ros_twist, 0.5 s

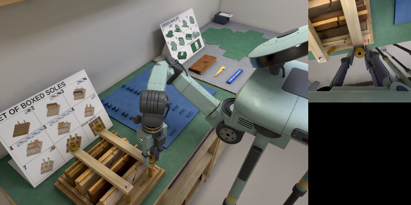R 385 366 167, 1 0 -100, -20 -98 0, 29. Base. Camera 92 779 831, 44 -63 -64, -80 -59 3

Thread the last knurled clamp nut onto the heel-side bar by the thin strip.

twist: {linear: {x: 0.000, y: 0.000, z: 0.000}, angular: {x: 0.00, y: 0.00, z: 0.00}}
gripper: {position: 0.044}
cmd_vel: {linear: {x: 0.000, y: 0.000}, angular: {z: 0.000}}
